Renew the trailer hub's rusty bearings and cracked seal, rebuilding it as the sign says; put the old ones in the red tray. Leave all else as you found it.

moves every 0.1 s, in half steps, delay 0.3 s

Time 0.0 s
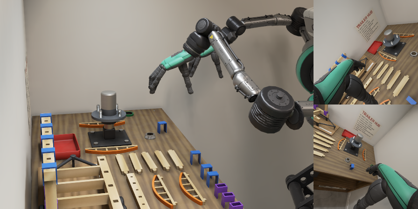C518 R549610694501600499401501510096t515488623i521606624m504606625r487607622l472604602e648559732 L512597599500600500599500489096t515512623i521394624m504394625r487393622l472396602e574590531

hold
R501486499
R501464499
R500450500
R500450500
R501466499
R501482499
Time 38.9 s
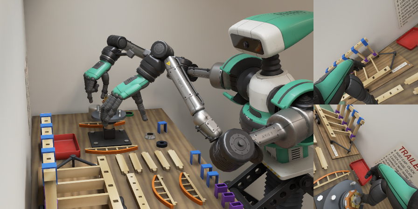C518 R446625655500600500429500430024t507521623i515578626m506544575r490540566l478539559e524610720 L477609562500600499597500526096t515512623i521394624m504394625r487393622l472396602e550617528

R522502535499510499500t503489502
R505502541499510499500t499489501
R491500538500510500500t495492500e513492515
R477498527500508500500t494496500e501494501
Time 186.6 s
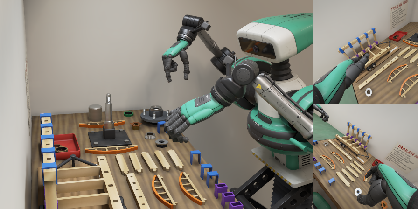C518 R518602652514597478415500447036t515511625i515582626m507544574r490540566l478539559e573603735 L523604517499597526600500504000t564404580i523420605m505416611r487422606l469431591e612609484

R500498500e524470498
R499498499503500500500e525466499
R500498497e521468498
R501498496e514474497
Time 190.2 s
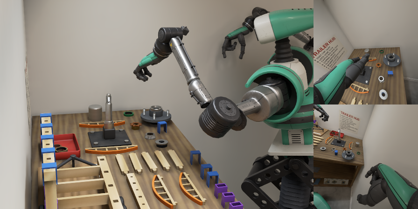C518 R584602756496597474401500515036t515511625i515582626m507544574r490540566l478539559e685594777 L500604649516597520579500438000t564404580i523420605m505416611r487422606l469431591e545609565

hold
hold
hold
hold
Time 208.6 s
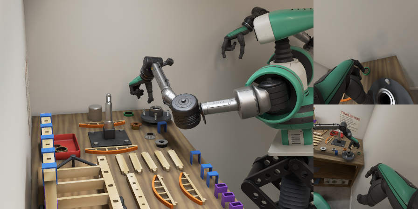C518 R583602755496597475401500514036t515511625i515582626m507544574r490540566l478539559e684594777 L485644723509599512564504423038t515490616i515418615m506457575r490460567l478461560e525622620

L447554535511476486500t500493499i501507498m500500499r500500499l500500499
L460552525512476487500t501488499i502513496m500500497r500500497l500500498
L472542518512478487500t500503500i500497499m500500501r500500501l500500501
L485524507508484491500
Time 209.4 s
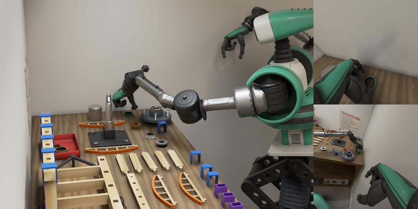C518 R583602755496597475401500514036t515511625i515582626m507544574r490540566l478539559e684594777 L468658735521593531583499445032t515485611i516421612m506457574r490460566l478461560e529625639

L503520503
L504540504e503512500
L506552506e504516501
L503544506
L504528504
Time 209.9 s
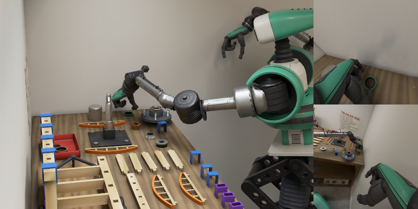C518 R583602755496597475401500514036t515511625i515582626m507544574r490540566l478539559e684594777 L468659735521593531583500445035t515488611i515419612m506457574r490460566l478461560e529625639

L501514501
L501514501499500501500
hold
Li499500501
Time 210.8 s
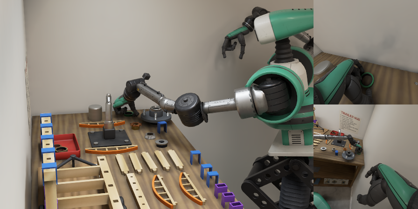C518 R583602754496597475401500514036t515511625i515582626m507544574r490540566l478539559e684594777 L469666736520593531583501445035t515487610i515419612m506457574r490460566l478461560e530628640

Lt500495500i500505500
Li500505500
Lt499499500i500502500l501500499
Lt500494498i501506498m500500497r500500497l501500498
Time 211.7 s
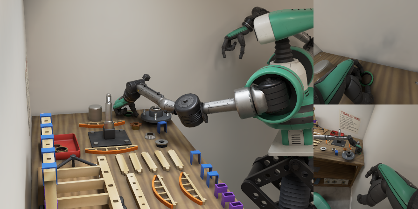C518 R583602755496597475401500514036t515511625i515582626m507544574r490540566l478539559e684594777 L469668736520593531583500445024t517480606i517426607m506457572r490460564l479461558e530628640

L498444487t501491497i501509497m500500497r500500497l500500498
L495442470t501494498i501506498m500500497l500500498
L490438452500498500500t501495499i501504499m500500497r500499497l500499498
L486436431500496500500m500500497l500499498
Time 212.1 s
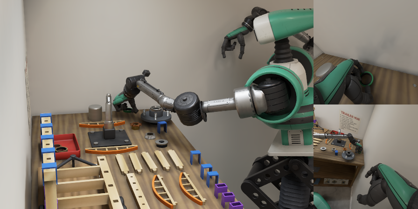C518 R583602755496597475401500514036t515511625i515582626m507544574r490540566l478539559e684594777 L468662736520593531583500445024t516480607i516426607m506456568r490460560l479461555e530626639

L485432417501496499500t500495499m500499498
L484428410501496499500t500494498i501506498m500499498r500499499l500499499e487478427
L482426408500496500500t500493498i501507498m500499499
L484426410500496500500t501492498i501508498r500499499l500499499
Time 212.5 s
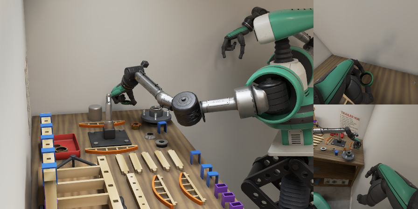C518 R583602755496597475401500514036t515511625i515582626m507544574r490540566l478539559e684594777 L466650725519593531584501446024t517480607i517426607m506456564r490459557l479460552e527624631

L485430408499496499500t501491498i501509497r500499499l500499499
L484428410499496499500t501489497i501510496
L482426408499494499500i501511496r499498499
L484432407t501488497
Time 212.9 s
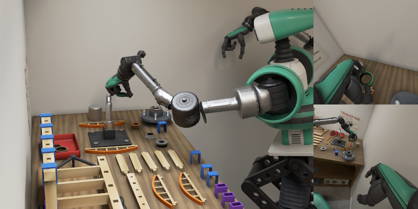C518 R583602754496597475401500514036t515511625i515582626m507544574r490540566l478539559e685593777 L464637710518593532586501449024t517480606i517426607m506455563r490459557l478459551e525620617

L482438403500496500500t500491498i501508498
L480452399500496500500t500494499i501505499e509480445
L480472393500496500500e513486440
L482488400499496499500
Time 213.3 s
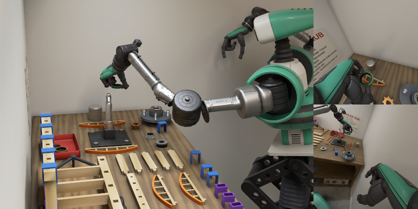C518 R583602755496597475401500514036t515511625i515582626m507544574r490540566l478539559e685593777 L460621689518593533588500452024t517480607i516426607m506455563r490457556l478458551e525615607

L487496418500494500500
L490502446
L495502476
hold
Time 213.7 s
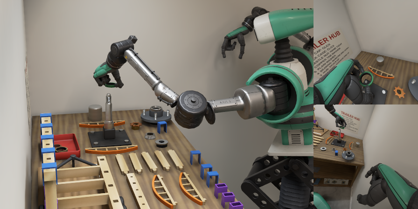C518 R583602755496597475401500514036t515511625i515582626m507544574r490540566l478539559e684593777 L456616671516593533589501454024t516480607i517426607m506455563r490457556l478458551e527612596

hold
hold
hold
L500516497
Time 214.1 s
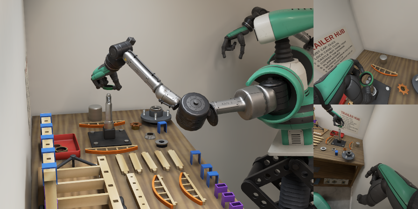C518 R583602755496597475401500514036t515511625i515582626m507544574r490540566l478539559e685593777 L455616664516593534590501456024t516480607i517426607m506455563r490457556l478458551e529613592

L500534497
L498548496
L498550496
L500562497
L501572499
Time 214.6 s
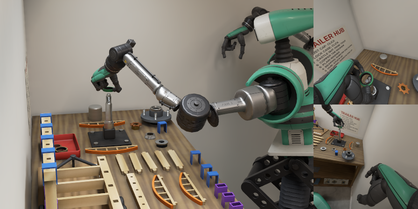C518 R583602755496597475401500514036t515511625i515582626m507544574r490540566l478539559e684593777 L455618664516593534590501456024t516480607i517426607m506455563r490457556l478458551e529614591

L500580500
L500578500
L500564500e510518487
L501548499
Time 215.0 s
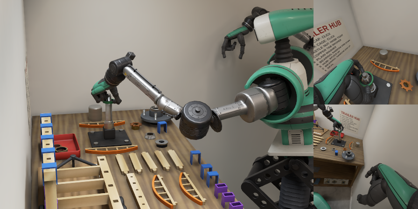C518 R583602755496597475401500514036t515511625i515582626m507544574r490540566l478539559e684593777 L455632663516593534590501456024t516480607i517426607m506455563r490457556l478458551e531620588

L501534499t501494498i500506498
L501528501i500506499
L500516500
hold
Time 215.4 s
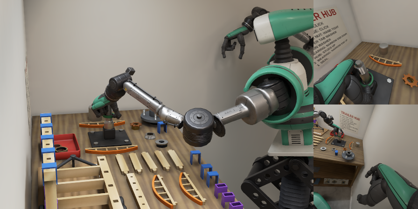C518 R583602755496597475401500514036t515511625i515582626m507544574r490540566l478539559e684594777 L455645663516593534590501456024t516480607i517426607m506455563r490457556l478458551e533624586

hold
Lt500496499i500504499
Lt500499500i500502500
Lt500501500i500499500
Lt499501500i500499500
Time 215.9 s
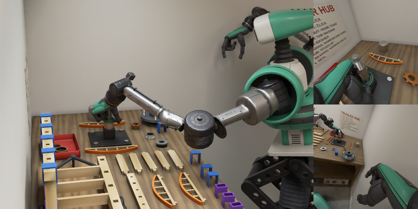C518 R583602755496597475401500514036t515511625i515582626m507544574r490540566l478539559e684594777 L455649663516593534590501456025t517481606i516425608m506455563r490457556l478458551e534625585

Lt499502501i500498500
Lt499503501i499498500
Lt500504502i500496500
Lt500502501i499497501m500501502r500501502l500501501
Lt500501501m500501506r500502504l500501504
Lt499501500m500502507r501503505l500501503
Lm500501507r500501506l501501505
Lm500500505l501500503
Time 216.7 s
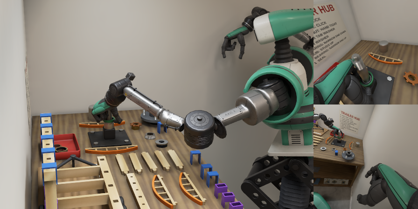C518 R583602755496597475401500514036t515511625i515582626m507544574r490540566l478539559e684594777 L455649663516593534590501456031t516484608i516422608m506455563r490457556l478458551e534625585

L501496501m500499504r500500504l500500503
L500484503l500500502
L502474504r500500502
L500478503r500500502
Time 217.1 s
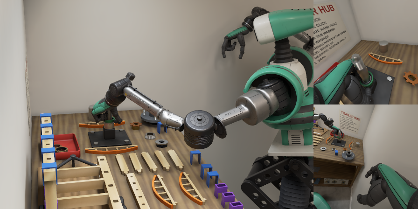C518 R583602755496597475401500514036t515511625i515582626m507544574r490540566l478539559e684594777 L455649663516593534590501456032t516486608i516421609m506457571r490459562l478460556e534625585

L501490501l501500501
hold
hold
Lt501494498i501506499l500501501
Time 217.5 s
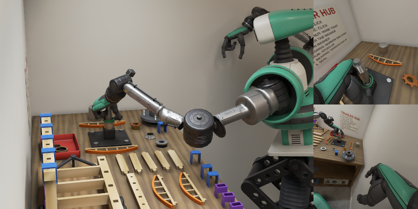C518 R583602755496597475401500514036t515511625i515582626m507544574r490540566l478539559e684594777 L455645664516593534590501456032t516486608i516421609m506456574r490459565l478460558e533624586

Lt502489498i502511499
Lt500499500i500501500r500500499
Lt500496499i500504498m500500498r500500498l500500498
Lt500494498i501506497m500500497r500500497l501500497
Lt501491497i502509497m500500497r500500497
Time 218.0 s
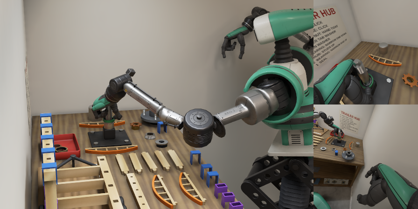C518 R583602755496597475401500514036t515511625i515582626m507544574r490540566l478539559e684594777 L455645664516593534590501456024t516481607i516426608m506456574r490460566l479461559e533624586

Lm500500497r500500497l501499497
Lt501495499i501504499m500500497r500500497
Li500502500m500500497r500500497l501499498
Lt500499501i499501501m500500497r500500497l500500498
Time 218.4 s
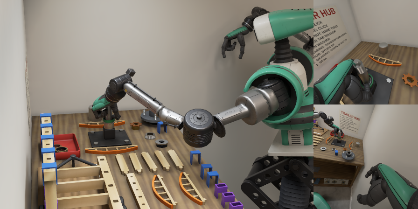C518 R583602755496597475401500514036t515511625i515582626m507544574r490540566l478539559e684594777 L455645664516593534590501456014t517474605i518433606m506456572r490460564l479461557e533624586

L500504500m500500497l500500498
L500516500i500501501r500499498l500499499
L500526500i500502500r500498500
L500530500t500499500m500500501r500499501l500500501
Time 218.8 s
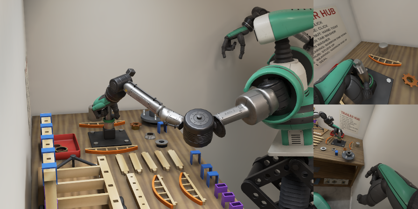C518 R583602754496597475401500514036t515511625i515582626m507544574r490540566l478539559e684594777 L455645664516593534590501456011t517471605i518434606m506456568r490460560l479460554e533624586

L500534500t500501501i500500501m500500503r500500502l500501502
L501538501m500500504r500501503l500501503
L500538500i500500501m500500504r500501503l500501503
Lm500500503r500500503
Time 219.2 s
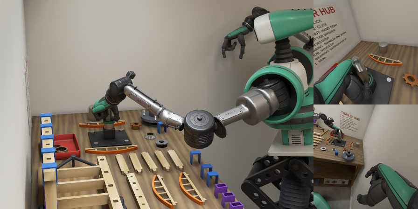C518 R583602754496597475401500514036t515511625i515582626m507544574r490540566l478539559e684594777 L455648664515593534590501456011t517471605i518434606m506456566r490458559l479459553e534625586

L499538501
hold
hold
L499544501
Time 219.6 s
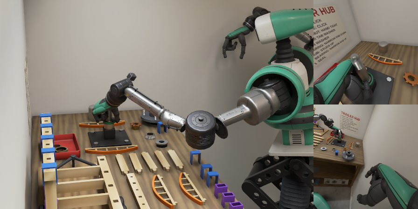C518 R584602754496597475401500514036t515511625i515582626m507544574r490540566l478539559e684594777 L455649664514593535590503456010t518470604i518434606m506456571r491459563l478461557e534626585

L499550501
hold
L499550501
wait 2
L497524497t499501501i499501501
L494496494t499500500i500501500
L493462490t500501500i500499500
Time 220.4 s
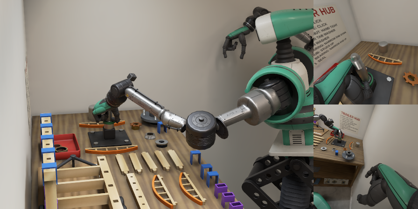C518 R584602754496597475401499514036t515511625i515582626m507544574r490540566l478539559e684594777 L455649664514593535590503456010t519470603i518434605m506456571r491459564l478461557e534626585

L493428487t500502500i500498500
L492408482t500502500i500497500
L494410480t500504500i500496500e487458507
L497416480t498510502i499491501m500500501r500500501l500500501
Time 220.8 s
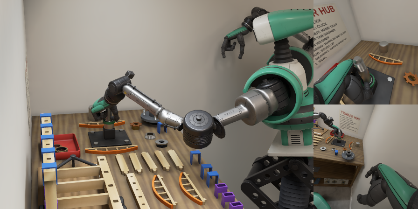C518 R583602755496597475401500514036t515511625i515582626m507544574r490540566l478539559e684594777 L454645662516593533590500456012t518472604i518433605m506456571r491459564l478461557e533625586

L508422483t497512505i497489505m500500502l500500502
L541436498500498497500m500500502r500500502
L572442511499496499500t498506503r500501501
L594450523500494500500m500500501
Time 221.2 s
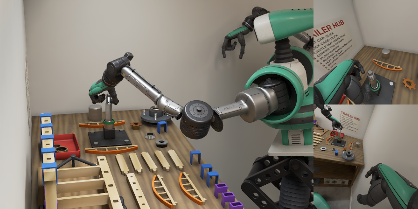C518 R583602755496597475401500514036t515511625i515582626m507544574r490540566l478539559e684594777 L453627659516593534590501456022t517479605i517426606m506456572r491459564l478461558e531618587

L598462524
L584508522501496499500l501500501
L567556517500496497500
L553592514500494497500
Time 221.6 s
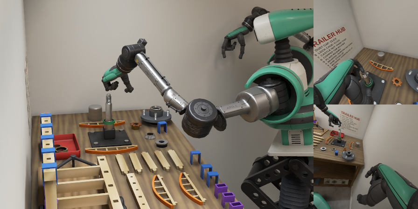C518 R583602755496597475401500514036t515511625i515582626m507544574r490540566l478539559e684594777 L468616661514593534591501459033t515487609i515420610m506456574r491460566l478461559e533615582

L548600513500494497500
L547602512e534512461
L547600512500496500500e533508465
L546600510500494500500e529508472
